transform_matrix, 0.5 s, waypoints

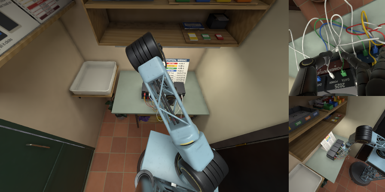R 565 154 91, 23 1 -97, 18 98 5, 23, tips 0 -25 176, 30 125 157, 0 22 178, -30 125 157. Base. Camera 8 223 999, 53 16 -83, 28 -96 0
matrix: -0.956 0.182 0.229 0.565 0.188 0.982 0.006 0.154 -0.224 0.049 -0.973 0.091; gripper: 0.023; thumb: 0.000 -0.025 0.176; index: 0.030 0.125 0.157; middle: 0.000 0.022 0.178; ring: -0.030 0.125 0.157
base: 0.000 0.000 0.000

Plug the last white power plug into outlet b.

matrix: -0.957 0.144 0.250 0.563 0.144 0.989 -0.018 0.155 -0.250 0.019 -0.968 0.084; thumb: 0.000 -0.024 0.176; index: 0.030 0.124 0.157; ring: -0.030 0.127 0.154
